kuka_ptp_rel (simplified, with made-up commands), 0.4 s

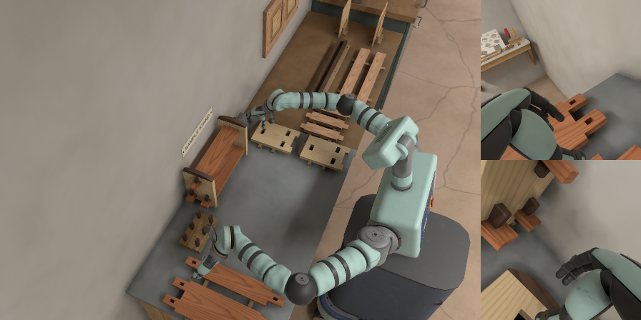R joints 84 51 -53 66 81 -77 55, 732 -246 888, 0 0 -100, 100 0 0, 49, tips 13 8 105, 18 70 105, 4 70 105. L joints 100 86 -91 91 86 -90 156, 624 492 925, 41 -2 -91, -6 -100 -1, 30, tips 13 -10 104, 13 -68 106, 6 -37 62. Torso joints 152. Base. Camera 197 963 2363, 28 -54 -80, -90 -43 -3

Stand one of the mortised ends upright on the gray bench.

R: PTP_REL {A1 -0.04, A2 0.12, A3 0.02, A4 0.22, A5 0.01, A6 -0.04, A7 0.11}
R: GRIP(48.8)
L: PTP_REL {A1 -5.76, A2 -5.44, A3 0.20, A4 -14.12, A5 -3.33, A6 9.63, A7 -5.75}
L: GRIP(29.8)
